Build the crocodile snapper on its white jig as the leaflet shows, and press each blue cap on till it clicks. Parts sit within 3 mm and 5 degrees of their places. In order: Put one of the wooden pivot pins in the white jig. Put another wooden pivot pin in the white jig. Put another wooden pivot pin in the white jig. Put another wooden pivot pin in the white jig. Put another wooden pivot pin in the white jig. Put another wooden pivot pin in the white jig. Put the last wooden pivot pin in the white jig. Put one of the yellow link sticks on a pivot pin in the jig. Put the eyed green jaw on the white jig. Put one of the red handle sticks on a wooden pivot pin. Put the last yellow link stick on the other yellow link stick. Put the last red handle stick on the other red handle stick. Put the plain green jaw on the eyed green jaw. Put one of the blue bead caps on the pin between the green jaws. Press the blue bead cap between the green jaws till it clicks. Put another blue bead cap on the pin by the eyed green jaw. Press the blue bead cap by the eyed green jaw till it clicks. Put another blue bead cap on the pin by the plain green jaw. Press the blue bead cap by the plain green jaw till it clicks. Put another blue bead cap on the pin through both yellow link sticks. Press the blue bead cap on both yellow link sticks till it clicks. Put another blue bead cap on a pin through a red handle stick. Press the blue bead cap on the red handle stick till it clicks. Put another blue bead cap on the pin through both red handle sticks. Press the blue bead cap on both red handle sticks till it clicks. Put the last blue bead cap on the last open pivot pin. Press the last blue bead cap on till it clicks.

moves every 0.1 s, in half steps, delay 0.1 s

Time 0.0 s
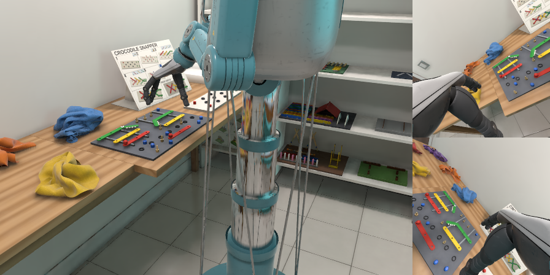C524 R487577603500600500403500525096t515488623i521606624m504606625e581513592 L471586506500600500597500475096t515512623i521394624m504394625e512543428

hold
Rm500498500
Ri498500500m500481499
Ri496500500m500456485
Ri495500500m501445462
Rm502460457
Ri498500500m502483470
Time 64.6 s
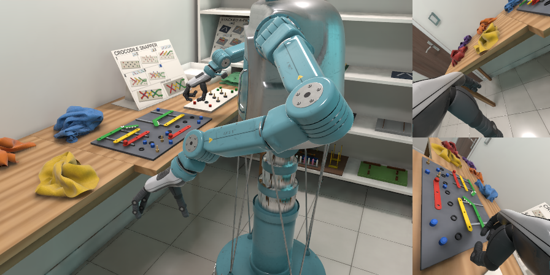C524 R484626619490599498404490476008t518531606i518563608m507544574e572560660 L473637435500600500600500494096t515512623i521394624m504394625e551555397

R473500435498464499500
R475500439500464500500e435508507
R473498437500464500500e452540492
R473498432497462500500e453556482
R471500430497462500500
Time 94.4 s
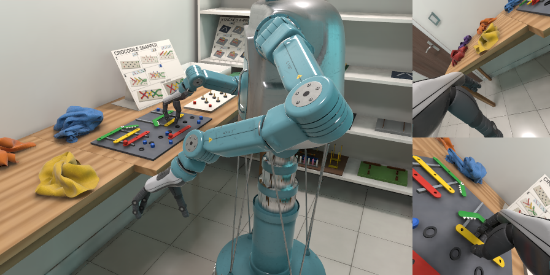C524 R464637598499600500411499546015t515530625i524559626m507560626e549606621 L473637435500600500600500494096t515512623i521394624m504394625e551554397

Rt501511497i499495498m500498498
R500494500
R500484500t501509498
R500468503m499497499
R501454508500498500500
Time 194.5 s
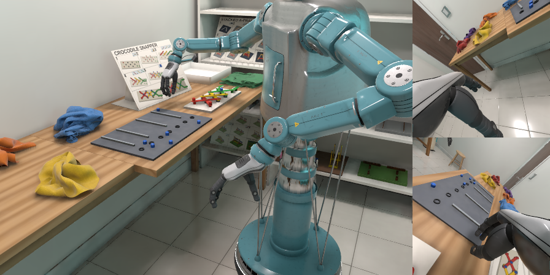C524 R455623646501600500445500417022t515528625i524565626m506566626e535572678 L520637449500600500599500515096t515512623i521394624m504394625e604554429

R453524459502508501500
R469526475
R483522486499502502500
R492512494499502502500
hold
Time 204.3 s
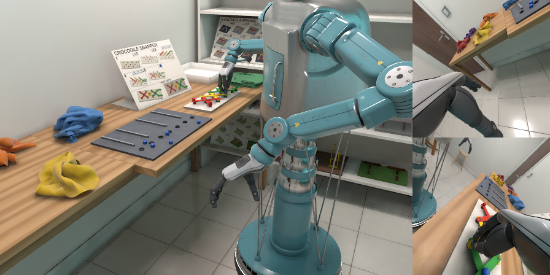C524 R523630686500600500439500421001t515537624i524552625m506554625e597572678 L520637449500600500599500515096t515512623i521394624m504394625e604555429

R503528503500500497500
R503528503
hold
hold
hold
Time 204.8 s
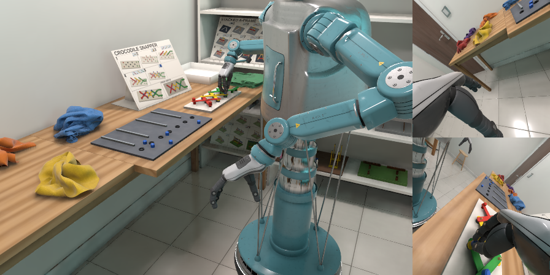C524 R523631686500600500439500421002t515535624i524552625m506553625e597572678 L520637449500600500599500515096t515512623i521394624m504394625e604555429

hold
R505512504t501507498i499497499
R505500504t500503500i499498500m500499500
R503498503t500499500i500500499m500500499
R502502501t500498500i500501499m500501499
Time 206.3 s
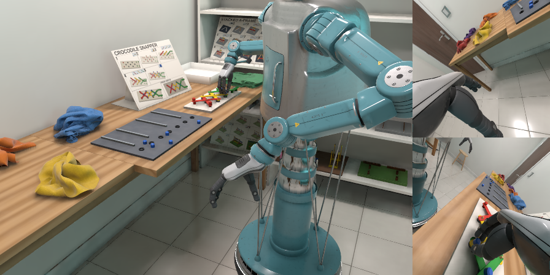C524 R523632686501600500439500421015t515532624i524562625m506562625e597572678 L520637449500600500599500515096t515512623i521394624m504394625e604555429

Rt500504500i500495500m500496500
Rt500499500m500500501
Rt500503499i499500500m500499499
Rt501507498i499499499m500497498
Rt501509497m500496498
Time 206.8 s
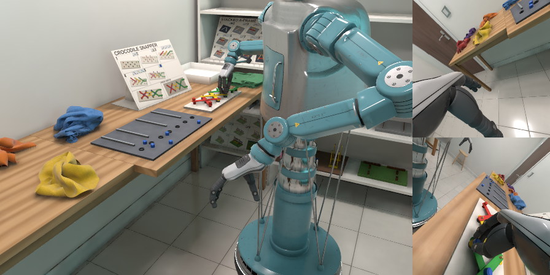C524 R523632686501600500439500421009t515534625i524558626m506559625e597572678 L520637449500600500599500515096t515512623i521394624m504394625e604555429

Ri499497499
R500496500t500507498
R500494500i499496499
hold
hold
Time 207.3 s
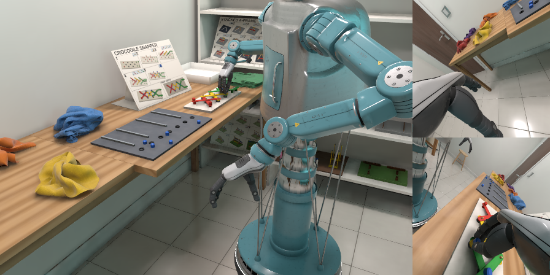C524 R523632686501600500439500421007t516536624i523559625m507558625e597572678 L520637449500600500599500515096t515512623i521394624m504394625e604555429

hold
hold
R500504500t500503499i500498499m500498499
R500506500t500501500i500500501m500499500
R500506500t500499500i500501500m500501500
Rt500498500i500502500m500502500
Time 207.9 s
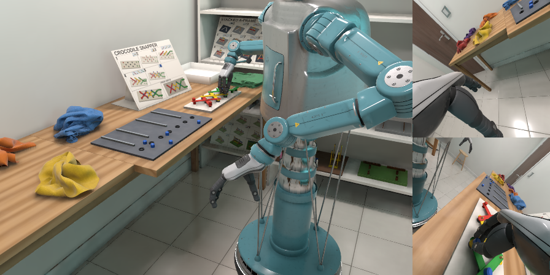C524 R523632686501600500439500421009t515535624i524559626m507559625e597572678 L520637449500600500599500515096t515512623i521394624m504394625e604555429

Rt500498500i500503500m500503500
Rt500497500i500503500m500503500
Rt500495500i500505500m500505500
R500498500
R500486500
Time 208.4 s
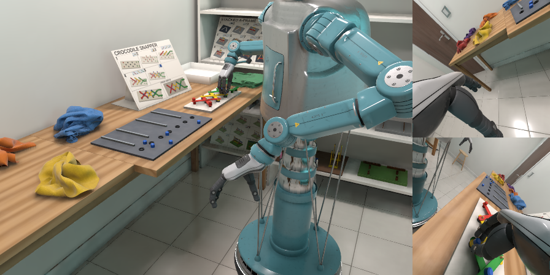C524 R523632686501600500439500421020t515529624i524565626m507565625e597572678 L520637449500600500599500515096t515512623i521394624m504394625e604555429

R498472496
R492462478500498500500e508482506
R486462457500496500500
R476468431500494500500
R468478412500490500500
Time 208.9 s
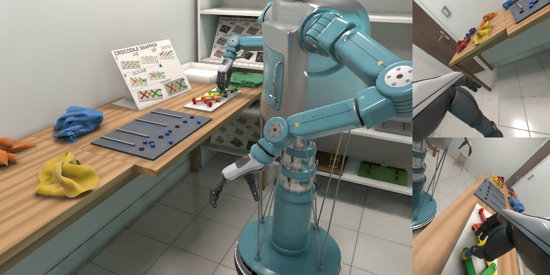C524 R520624678501600500441501419022t515529624i524566626m507565625e598569679 L520637449500600500599500515096t515512623i521394624m504394625e604555429

R462486400499488502500
R462492395499486502500
R462496395499486502500
R463498396500486500500
R462498395497486500500e437496524
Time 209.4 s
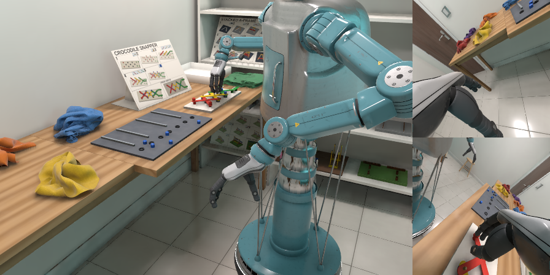C524 R511622651501600501451501413022t515529624i524566626m507565625e589571682 L520637449500600500599500515096t515512623i521394624m504394625e604555429

R462500395497484500500e423494525
R462500395499484502500
R462500395499484502500
R462500397499486502500e395500505
R462502400499486502500e405534480
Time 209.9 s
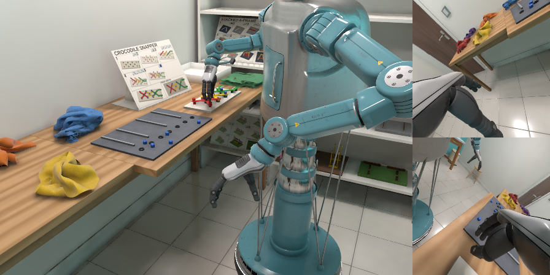C524 R501622624501600501464501407022t515529624i524566626m507565625e565569687 L520637449500600500599500515096t515512623i521394624m504394625e604555429

R464508404499488502500e420566456
R466512405497490500500e430578441
R470518416499490502500
R474520433499492502500
R482524455
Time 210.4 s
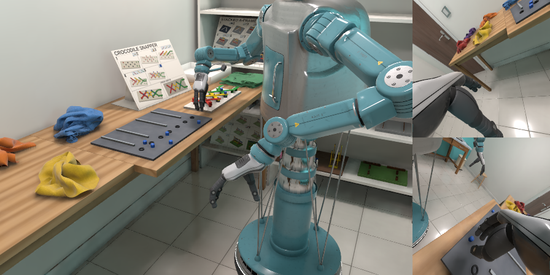C524 R493625603500600500472500404022t515529624i524566626m507565625e550583676 L520637449500600500599500515096t515512623i521394624m504394625e604555429

R491524472500498500500
R496516486
R498506496
R500502500
hold
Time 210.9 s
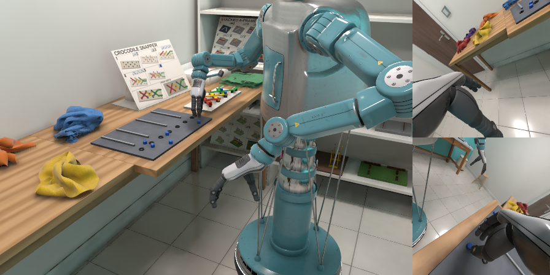C524 R492629597500600500474500404022t515529624i524566626m507565625e546589670 L520637449500600500599500515096t515512623i521394624m504394625e604555429

hold
R500512500
R500524503497500500500
R502532501
R500530500
R500526500
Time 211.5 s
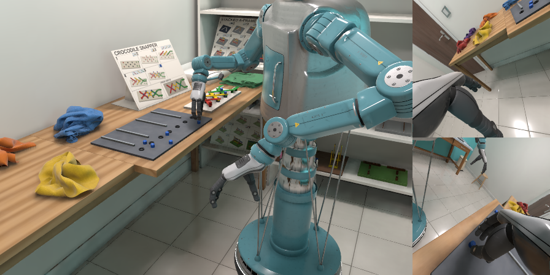C524 R492634598500600499474499404022t515529624i524566626m507565625e548590669 L520637450500600500599500515096t515512623i521394624m504394625e604555429

R500518500
R500510500
hold
hold
hold
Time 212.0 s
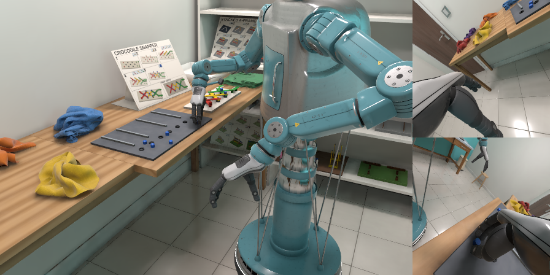C524 R492637598500600499474499404022t515529624i524566626m507565625e549591669 L520637449500600500599500515096t515512623i521394624m504394625e604555429

Rt500506500i500493500m500495500
hold
Ri500493499m500495500
Rt500504500i500493499m500495500
Rt500504500i500494500m500495500
Rt500501500i500499500m500499500
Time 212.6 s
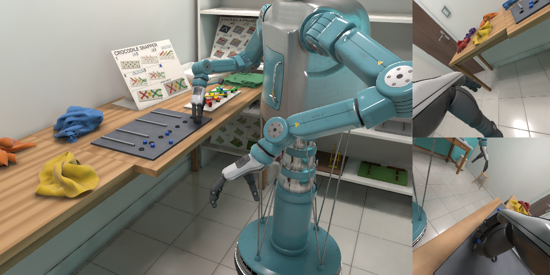C524 R492637598500600499474499404008t515534625i524557626m507559626e549590669 L520637449500600500599500515096t515512623i521394624m504394625e604555429

Rt500505498i499499499m500499499
Rt501509497i499497498m499497498
R500494500
R500480500i499495498m500495498
R501466506
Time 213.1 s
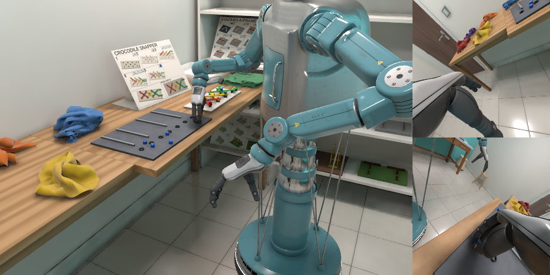C524 R492635598500600499474499404007t515535624i524557625m506558625e548590669 L520637449500600500599500515096t515512623i521394624m504394625e604555429

R502454520
R504452542i499496499
R509458569
R512468590e537434559
R515480602e547428556
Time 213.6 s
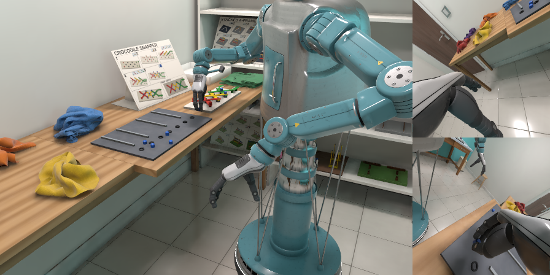C524 R493625611500600499474499404007t515535624i524556625m507558625e552578680 L520637450500600500599500515096t515512623i521394624m504394625e604555429

R514490607e549428550
R513496608e549440537
R513498608e555464521
R514500609503500500500e553486507
R516502611
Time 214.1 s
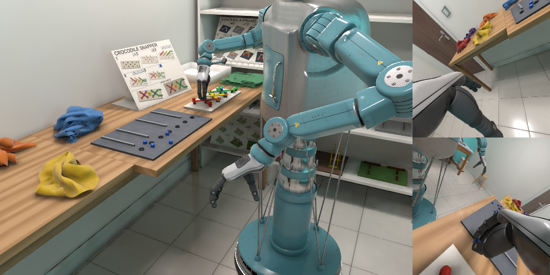C524 R497623639499600499474499404007t515535624i524556625m507558625e566566688 L520637450500600500599500515096t515512623i521394624m504394625e604555429

R514502609
R516502608
R516502608
R517504609
R514504609
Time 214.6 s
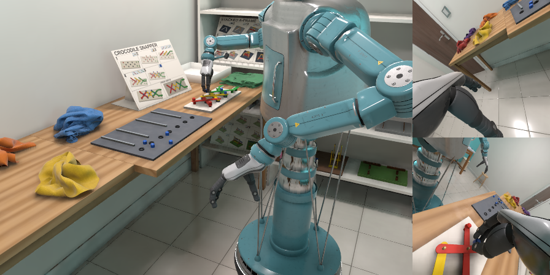C524 R501623668499600499474499404007t515535624i524556625m507558625e573567688 L520637449500600500599500515096t515512623i521394624m504394625e604555429

R514506607
R512510600e484486507
R512514587
R511516573
R508520553
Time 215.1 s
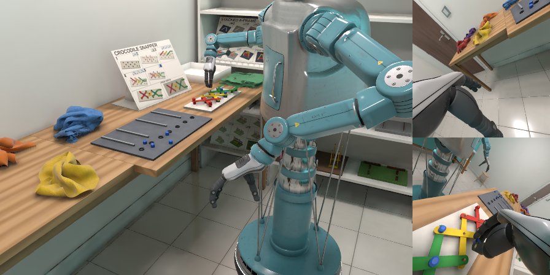C524 R504625692499600499474499404007t515535624i524556625m507558625e569564689 L520637449500600500599500515096t515512623i521394624m504394625e604555429

R506524531
R503520513t501507498m499497499
R502510504t500506499i499497499m499498499
R500504500
hold
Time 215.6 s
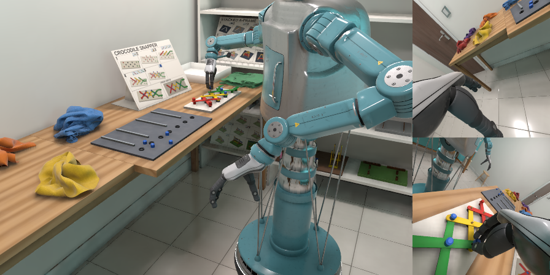C524 R505629696500600500474500404007t515535625i524557625m506558625e567565689 L520637449500600500599500515096t515512623i521394624m504394625e604555429

R500500500501500498500t501506498
hold
R500500500
Ri499496499m500497499
R500504500499500502500
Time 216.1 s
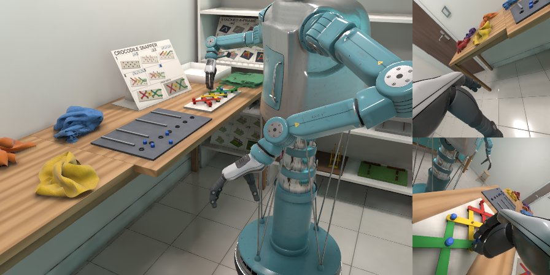C524 R505629696500600500474500404007t515535624i524557626m506558625e567565689 L520637449500600500599500515096t515512623i521394624m504394625e604555429

R501508498t501507498
R501512498
R500512500
R500510500
R500508500
